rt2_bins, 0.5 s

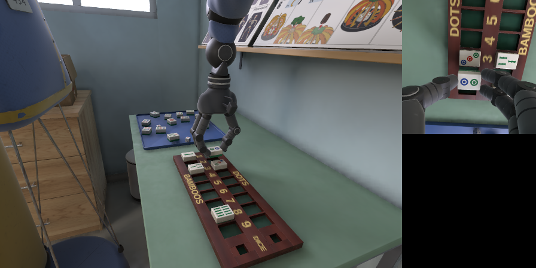R 598 -143 863, 1 0 -100, -100 -8 -1, 36, tips 0 -29 176, 15 29 178, -15 29 178. Camera 405 -655 1141, 25 88 -40, 96 -26 3

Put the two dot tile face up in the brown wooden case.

0 128 128 120 128 128 127 219 128 128 128 128 128 128 128 128 128
